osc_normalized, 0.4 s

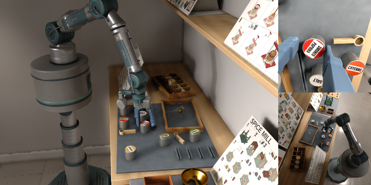R 432 -404 53, 0 1 -100, -95 32 0, 62. Base. Camera 323 -1680 847, 8 90 -43, 99 -10 -4

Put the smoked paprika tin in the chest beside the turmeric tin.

[0.001, -0.005, 0.003, 0.003, 0.002, 0.000, 0.62, 0.000, 0.000, 0.000]
